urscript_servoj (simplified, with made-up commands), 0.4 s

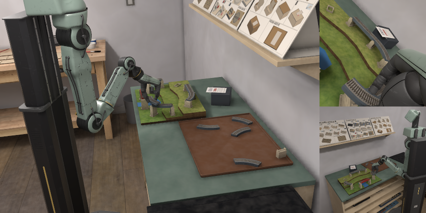R joints -62 -4 136 -17 -97 19, 306 344 126, 2 1 -100, 81 58 2, 13, tips 19 33 149, 21 77 150, 8 54 76, -14 51 68. Torso joints 705. Base. Camera 744 -1348 876, -21 88 -42, 98 20 -6
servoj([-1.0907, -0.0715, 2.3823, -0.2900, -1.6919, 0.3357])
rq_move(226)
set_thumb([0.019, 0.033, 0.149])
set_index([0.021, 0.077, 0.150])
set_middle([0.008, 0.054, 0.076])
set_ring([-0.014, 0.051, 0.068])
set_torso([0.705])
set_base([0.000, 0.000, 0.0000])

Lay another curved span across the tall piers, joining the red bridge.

servoj([-1.2518, -0.0244, 2.2926, -0.3419, -1.6716, 0.4411])
rq_move(255)
set_thumb([0.020, 0.046, 0.145])
set_index([0.022, 0.064, 0.147])
set_ring([-0.013, 0.051, 0.068])
set_base([0.000, 0.000, 0.0001])
